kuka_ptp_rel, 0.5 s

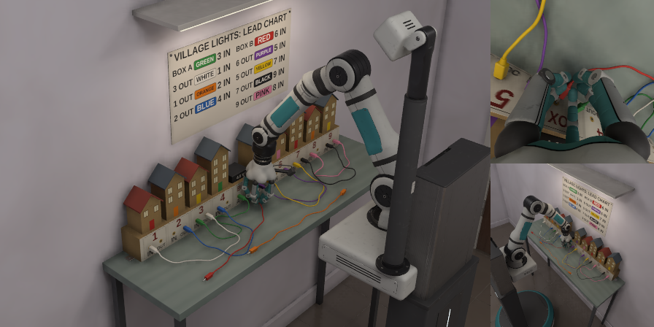R joints -3 26 116 0 33 -71, 554 23 890, 9 0 -100, 28 96 3, 17, tips 0 -17 147, 15 -5 146, 9 13 147, -9 15 147, -16 -7 147. Torso joints 667. Base. Camera -800 1597 2229, 58 -64 -50, -74 -67 1

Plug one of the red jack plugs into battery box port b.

PTP_REL {A1 -0.01, A2 0.21, A3 -0.39, A4 0.00, A5 0.19, A6 0.01}
GRIP(14.6)
SET_ring({ring_x 0.1, ring_y -2.1, ring_z -1.4})
SET_little({little_x 0.3, little_y 2.0, little_z -1.0})
